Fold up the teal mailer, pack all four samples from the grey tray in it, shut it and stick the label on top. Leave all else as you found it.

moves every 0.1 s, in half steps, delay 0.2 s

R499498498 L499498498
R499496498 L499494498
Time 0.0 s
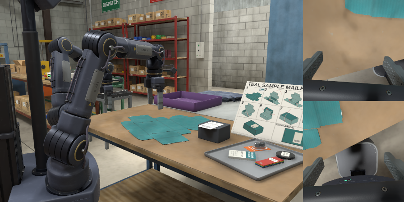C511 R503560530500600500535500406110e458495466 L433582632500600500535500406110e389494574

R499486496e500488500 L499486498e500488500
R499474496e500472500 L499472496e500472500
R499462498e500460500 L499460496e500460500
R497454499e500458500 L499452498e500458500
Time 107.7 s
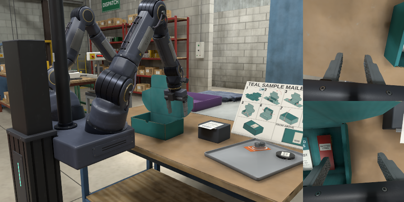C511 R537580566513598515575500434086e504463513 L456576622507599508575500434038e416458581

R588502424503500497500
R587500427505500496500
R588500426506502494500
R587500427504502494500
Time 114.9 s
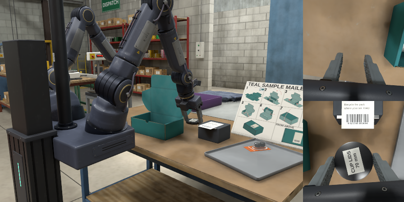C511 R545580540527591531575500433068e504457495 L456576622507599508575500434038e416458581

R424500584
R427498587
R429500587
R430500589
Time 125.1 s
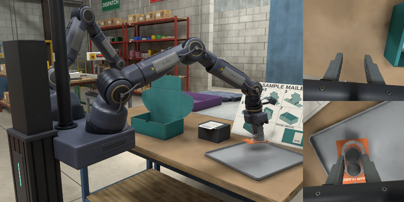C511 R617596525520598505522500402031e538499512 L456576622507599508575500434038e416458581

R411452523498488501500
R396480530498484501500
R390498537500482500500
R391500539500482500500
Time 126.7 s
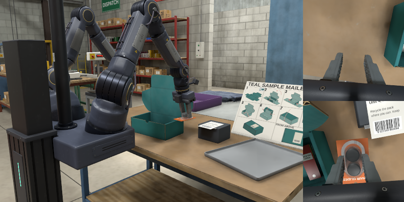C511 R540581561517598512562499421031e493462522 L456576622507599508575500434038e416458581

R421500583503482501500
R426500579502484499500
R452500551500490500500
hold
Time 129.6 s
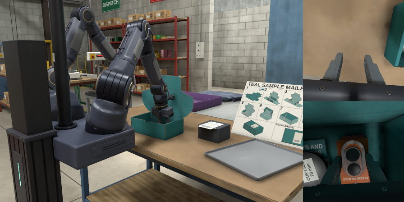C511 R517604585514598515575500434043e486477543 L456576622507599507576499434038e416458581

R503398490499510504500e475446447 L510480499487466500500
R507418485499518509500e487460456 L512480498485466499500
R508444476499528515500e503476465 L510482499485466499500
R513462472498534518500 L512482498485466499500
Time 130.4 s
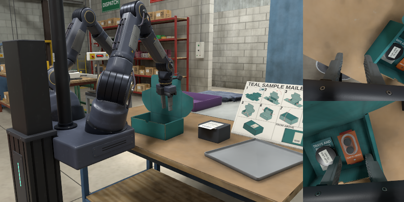C511 R520575580504599512555508417043e483462527 L461569622508599490597490477038e418459582

R514480474497534516500 L512480498485466499500
R513478476500532517500 L511482500485466499500
R515476478500534517497 L513480500485466499500
R515478478498534518500 L512480498485466499500
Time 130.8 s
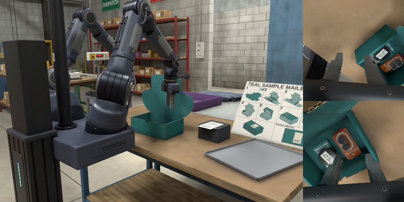C511 R523570574494599511529512405043e487460522 L463565622512597481599489506038e418459583

R516478479498532518500 L513480500485466501500
R517478481500532517500 L515480501485466501500
R517478481500534517500 L518480502487466498500
R519478481498534518500 L516480503485466499500
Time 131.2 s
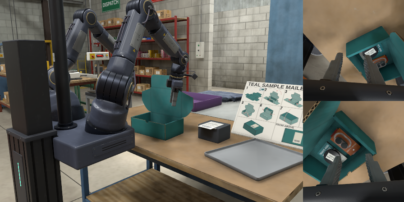C511 R526566570485598512507513401040e490460520 L466561622517595475595491529038e419460584

R519478483498532518500 L517480505485468499500
R520478484499532515500 L520480508485466501500
R520478484499534515500 L523480511487466500500
R521478486500534517500 L529480517485466499500
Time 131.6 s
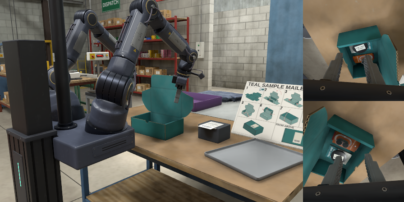C511 R530562567476596516481511403040e494460518 L470557623524592470585495553038e419461585

R521480488500532517500 L537482527487470498500
R526478491498532518500 L554488551491480499500
R530478494498532518500 L562494561496490499500
R544480510499532515500e526522518 L541498545e541540526
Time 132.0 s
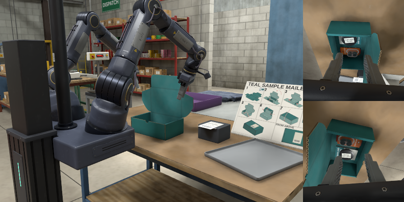C511 R535557564469593522456507410040e497461516 L476553627532589467569501572038e422463588

R554482527499530515500 L514498516
R562488550500520511500
R564494562
R541498545
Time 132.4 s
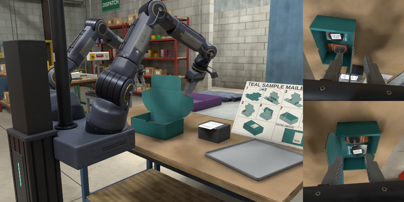C511 R544553567464589528436499423040e503465519 L485553636533588467566503575038e429470593

R514500516
hold
L497498497
hold
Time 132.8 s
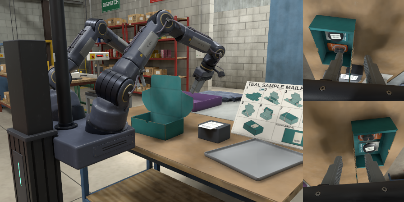C511 R553553576463588529434497425040e509473525 L485553636534588467566503575038e429470593

hold
R491516505502500499491 L504516492502500499493
R483532512501500497484 L510532486502500499486
R480540516 L513540483
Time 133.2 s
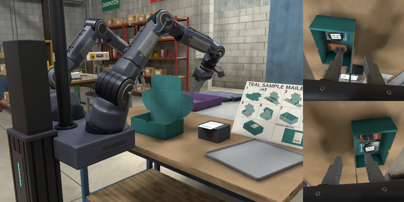C511 R553554576464588530434498425040e509473525 L485554636534588468566502575038e429470592

R479540514501500497476 L514540485502502499478
R479540514 L514540485
R479536514502500499500 L512536485501500497500
R488522508 L507524489
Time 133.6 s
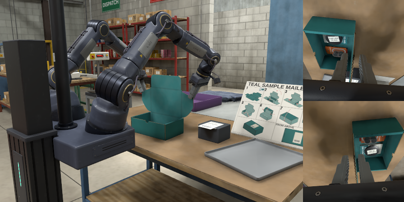C511 R549563579465589530434499425016e508474528 L489563633534589468567501574016e432472593

hold
R497500497 L499498498502500499500
R497500497500500500484 L497498499502500499484
R499498498 L497498499
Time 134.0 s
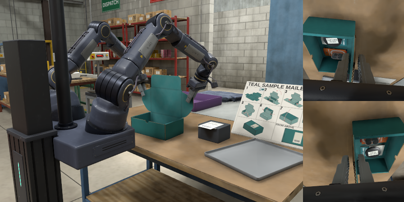C511 R547566581465588531434500425016e508475529 L490566632535588468567501575016e433473593

hold
hold
hold
hold
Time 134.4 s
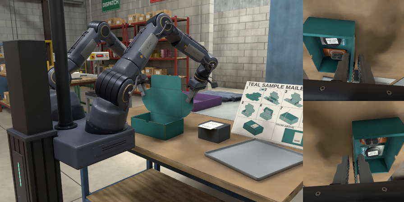C511 R547566581465588531434500425003e508475529 L490566632535588469567500575003e433473593

R497498499500504500500 L497498499500498500500
R494498496500516500500e485490501 L495498493500486500500
R490498491500530500500 L492498488500472500500
R486498490500536500500 L491498486500464500500
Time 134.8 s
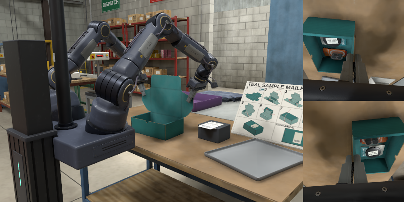C511 R547566580465588531432499427002e508475528 L490566632535588469565500576003e433473593

R486498490500536500500 L493498486500462500500
R487498492500536500500 L493498486500464500500
R485498493500538500500 L493498486500464500500
R485498493500536500500 L495498485500464500500
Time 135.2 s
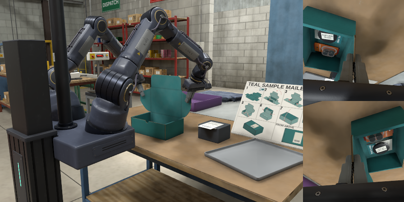C511 R545566579475588540416500446002e503470526 L488566629542588480544500590003e430468588

R485498493500536500500 L495498485500462500500
R483498495500536500500 L497498484500462500500
R484498497498536501500 L497498484501464502500
R484498497498536501500 L498498484501464502500
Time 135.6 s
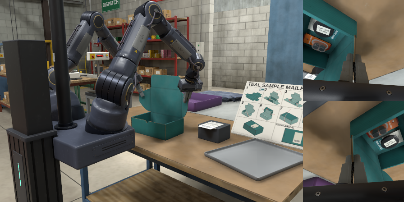C511 R542566577488588546403500474002e495463522 L487566626547588493514500599003e427462580

R484498497499536498500e460488506 L500498483500464500500
R483500500499536498500 L500498483500464500500
R483500500500536500500 L501498485500464500500
R484500502500536500500 L503500484500464500500e523498451
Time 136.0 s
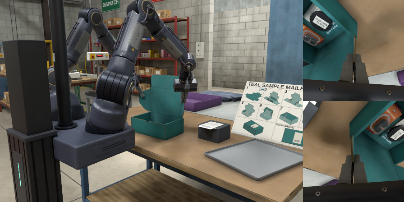C511 R539566577501588547400500501002e488460522 L487566623546588506487500599003e428459573

R484498502500536500500 L503500484500464500500e526502446
R484498502500536500500 L503498484500464500500e526504446
R486498503498534501534 L504498486501466502534e528508448
R490498501500520500500 L503498490501480502500e520506467
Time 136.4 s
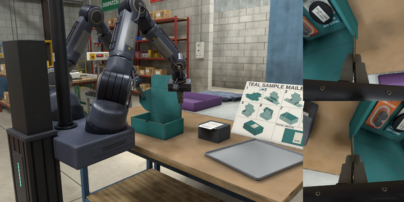C511 R536566577513588545404500528002e479459524 L488566620543588518461500592003e432459562

R496500499500508500500 L501500496500492500500e511504488
hold
R498498501
L499498498500502500500
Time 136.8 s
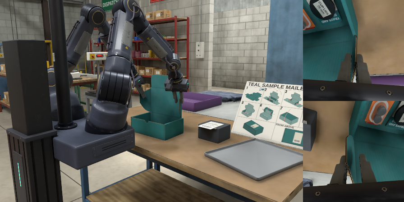C511 R535566577517588543407500537028e475459525 L488566619541589522452500588015e434459558

hold
hold
R496498499 L501498496
R482498509 L509498484
R468500518 L522498471
